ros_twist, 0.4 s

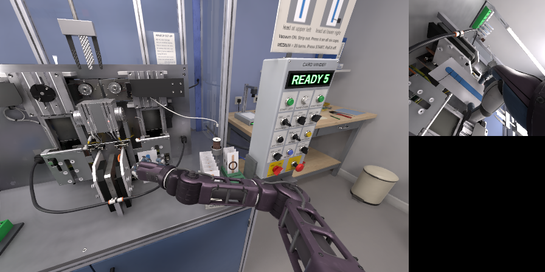R 579 7 210, 100 1 1, -1 100 -1, 31, tips 13 9 94, 13 68 94, 5 38 53, -9 36 47, -18 35 43. Base. Head -20 26. Camera 137 -33 497, 85 -31 -44, -34 -94 0

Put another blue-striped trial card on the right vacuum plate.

twist: {linear: {x: 0.165, y: -0.060, z: -0.073}, angular: {x: -0.04, y: -0.05, z: -0.05}}
gripper: {position: 0.016}
thumb: {thumb_x: 0.000, thumb_y: 0.000, thumb_z: 0.000}
index: {index_x: 0.000, index_y: 0.000, index_z: 0.000}
middle: {middle_x: 0.000, middle_y: 0.000, middle_z: 0.000}
ring: {ring_x: 0.000, ring_y: 0.000, ring_z: 0.000}
little: {little_x: 0.000, little_y: 0.000, little_z: 0.000}
cmd_vel: {linear: {x: 0.000, y: 0.000}, angular: {z: 0.000}}
head: {pan: 0.00, tilt: 0.00}
